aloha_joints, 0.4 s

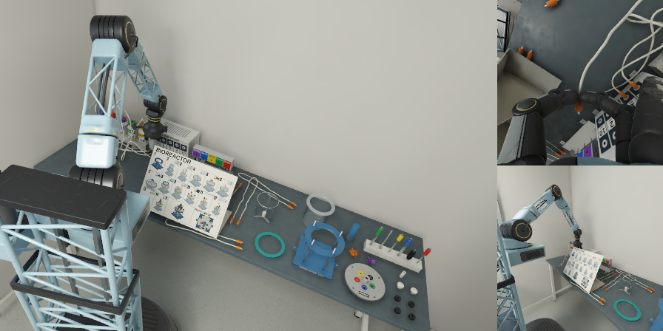R joints -16 46 -14 106 21 36 -32, 679 76 956, -9 3 -100, 93 35 -7, 0, tips 0 -13 158, 30 114 166, 0 9 160, -30 120 162. Torso joints 648. Base. Camera -588 -432 2015, 78 1 -62, 15 -97 17
[-0.288, 0.799, -0.242, 1.845, 0.373, 0.634, -0.562, 0.00, 0.000, -0.013, 0.158, 0.030, 0.114, 0.166, 0.000, 0.009, 0.160, -0.030, 0.120, 0.162, 0.648, 0.000, 0.000, 0.000]

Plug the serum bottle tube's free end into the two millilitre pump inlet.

[-0.036, 0.809, -0.032, 1.848, 0.324, 0.518, -1.063, 0.00, 0.000, -0.007, 0.155, 0.030, 0.118, 0.162, 0.000, -0.003, 0.154, -0.030, 0.116, 0.164, 0.648, 0.000, 0.000, 0.000]
